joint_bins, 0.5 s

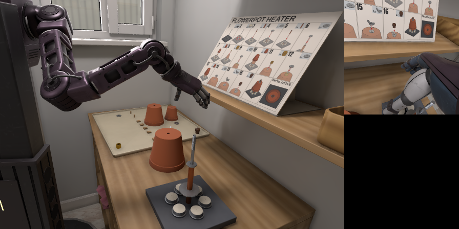R joints -53 11 110 101 57 -73 36, -127 -614 1118, 42 -19 -89, -37 -93 2, 81, tips 13 -9 104, 18 86 105, 3 88 105, -10 88 102, -23 84 88. Torso joints 817. Base. Camera -762 -467 1319, 92 -13 -37, -12 -99 5

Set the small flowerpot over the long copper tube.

129 128 128 128 128 128 128 255 128 128 128 128 128 128 128 128 128 128 128 128 128 128 128 91 128 128 128
